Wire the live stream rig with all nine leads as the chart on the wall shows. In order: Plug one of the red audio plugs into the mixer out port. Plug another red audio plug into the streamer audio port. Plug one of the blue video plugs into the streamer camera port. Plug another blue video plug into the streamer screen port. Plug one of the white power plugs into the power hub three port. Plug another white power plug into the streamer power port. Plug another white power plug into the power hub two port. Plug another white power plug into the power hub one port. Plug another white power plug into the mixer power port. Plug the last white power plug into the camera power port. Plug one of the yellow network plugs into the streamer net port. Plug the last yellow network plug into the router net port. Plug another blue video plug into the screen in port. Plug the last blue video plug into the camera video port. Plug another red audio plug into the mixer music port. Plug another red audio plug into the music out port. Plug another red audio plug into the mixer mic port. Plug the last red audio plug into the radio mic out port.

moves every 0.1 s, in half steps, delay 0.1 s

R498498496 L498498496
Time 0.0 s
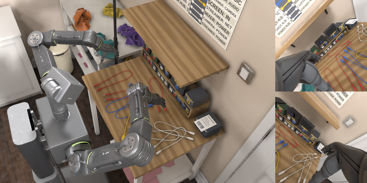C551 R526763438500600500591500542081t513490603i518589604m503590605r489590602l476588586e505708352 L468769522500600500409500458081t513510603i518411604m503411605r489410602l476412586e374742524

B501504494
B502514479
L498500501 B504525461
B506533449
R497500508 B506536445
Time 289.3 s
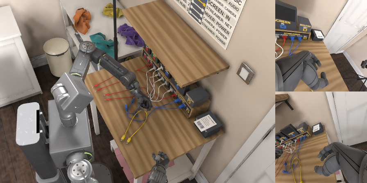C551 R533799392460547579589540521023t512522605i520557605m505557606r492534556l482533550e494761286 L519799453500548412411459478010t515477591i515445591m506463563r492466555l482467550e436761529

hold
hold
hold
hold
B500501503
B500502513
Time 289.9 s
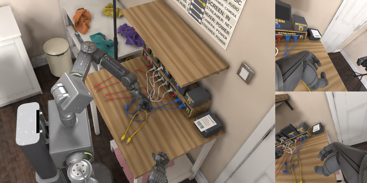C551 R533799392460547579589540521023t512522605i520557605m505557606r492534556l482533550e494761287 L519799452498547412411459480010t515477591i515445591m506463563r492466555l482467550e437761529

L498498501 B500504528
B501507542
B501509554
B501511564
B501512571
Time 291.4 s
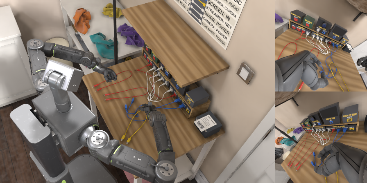C551 R515799462425547547565540564023t512522605i520557605m505557606r492534556l482533550e535761351 L472799506544547423434459437010t515477591i515445591m506463563r492466555l482467550e362761530

hold
hold
hold
R495502498501492497500t500498500i500502500m500502500
R491506493501484493500
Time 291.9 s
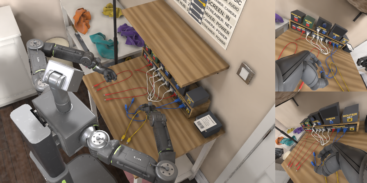C551 R515799461425547546565540564024t512521605i520557605m505557606r492534556l482533550e535761351 L472799506544547423434459437010t515477591i515445591m506463563r492466555l482467550e363761530

R484514489500468485500
R478522484499454478500
R472528481501440473500
R469532479505432472500
R466532478509428470500
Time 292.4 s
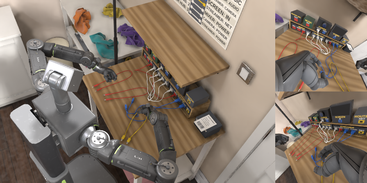C551 R511804458421557523548532582027t512520605i520559605m505559606r492534556l482533550e537763354 L472799506544547423434459437010t515477591i515445591m506463563r492466555l482467550e363761530

R465532476513426470500
R464532477516426471500
R465532476519426474500
R463532475522426475500e510514533
R465532474524426479500
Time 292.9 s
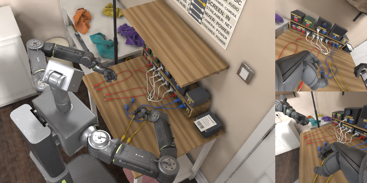C551 R505811453430571493507517598027t512520605i520559605m505559606r492534556l482533550e538766359 L472799506544547423434459437010t515477591i515445591m506463563r492466555l482467550e363761530

R463532475527426482500
R465534474529426485500
R465534474529424487500
R464534472531424491500
R464532472533424495500
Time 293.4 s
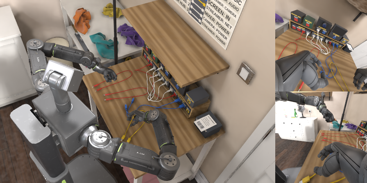C551 R498818447446581475459500591027t512520605i520559605m505559606r492534556l482533550e540771365 L472799506544547423434459437010t515477591i515445591m506463563r492466555l482467550e363761530

R464534472532424497500e505526541
R466534471530424500500
R466534471529426502500
R471540473527434506500
R475546478522446506500
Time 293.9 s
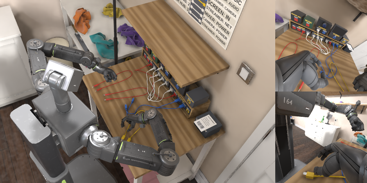C551 R493826442460587469421484559027t512520605i520559605m505559606r492534556l482533550e540776372 L472799506544547423434459437010t515477591i515445591m506463563r492466555l482467550e363761530

R483556486515464504500
R490562491510478502500
R496556495
R498542496
R498526496
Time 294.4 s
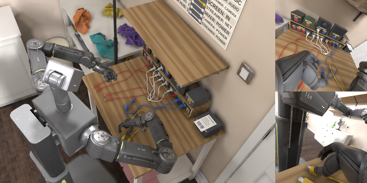C551 R491836440463588469412479543027t512520605i520559605m505559606r492534556l482533550e539782376 L472799506544547423434459437010t515477591i515445591m506463563r492466555l482467550e363761530

hold
hold
hold
hold
R501506497
R503514497499502498500e500502504
